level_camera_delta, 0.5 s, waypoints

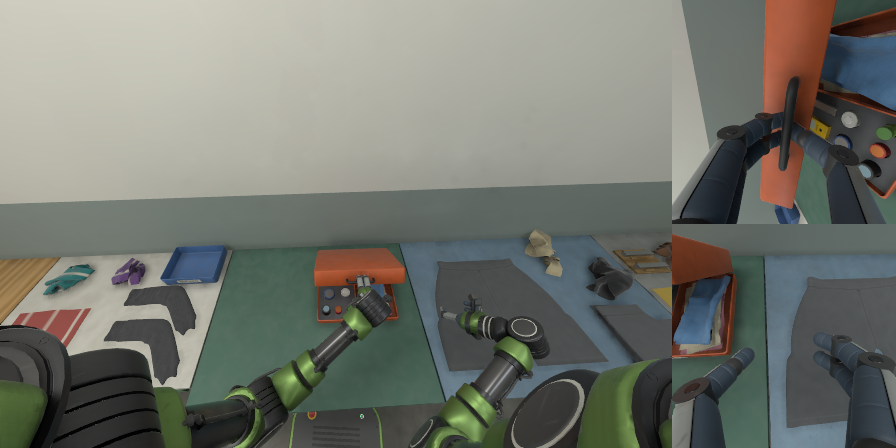R 418 780 303, 5 76 65, 99 -11 4, 65, tips 0 -42 145, 12 40 147, -12 40 147. L 92 761 398, -4 46 89, 2 89 -46, 0, tips 0 9 145, 12 -3 145, -12 -3 145. Base. Camera 1017, 0 75 67, 100 0 0

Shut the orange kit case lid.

R500500499500500500501t500500500i500500500 L501534468503500500501t500493497i500503499m500502499 B500500500
